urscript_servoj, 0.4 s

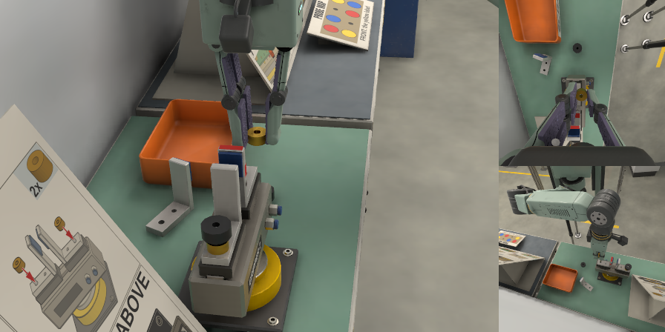R joints 35 117 -72 98 -60 102 -8, 648 167 155, 0 0 -100, -98 19 0, 17. Torso joints 566. Camera 638 784 523, 3 -83 -56, -100 0 -5
servoj([0.6064, 2.0359, -1.2486, 1.7127, -1.0550, 1.7855, -0.1439])
rq_move(219)
set_torso([0.566])

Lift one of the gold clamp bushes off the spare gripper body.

servoj([0.7531, 1.9467, -1.1782, 2.0060, -1.0581, 1.7384, -0.0123])
rq_move(255)
